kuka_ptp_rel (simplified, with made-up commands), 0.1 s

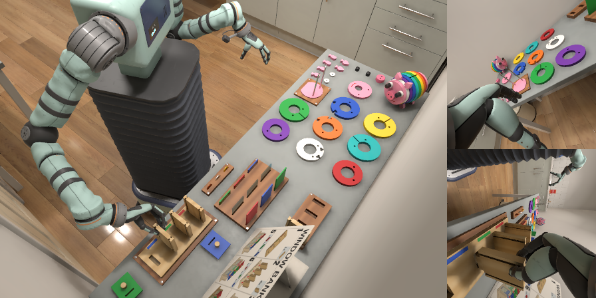R joints -35 34 34 101 121 -69 -112, 235 -529 114, 66 -26 -70, 39 92 3, 8, tips 13 27 105, 18 47 106, 4 48 105. L joints -8 6 -8 135 33 -106 41, 341 216 139, 0 0 -100, -100 0 0, 81, tips 13 10 103, 18 -89 104, 3 -90 105. Torso joints 340. Base. Camera 535 -814 1023, -18 54 -82, 96 28 -3

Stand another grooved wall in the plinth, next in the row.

R: PTP_REL {A1 0.14, A2 -0.23, A3 -0.14, A4 -0.22, A5 -0.14, A6 0.00, A7 -0.28}
R: GRIP(0.0)
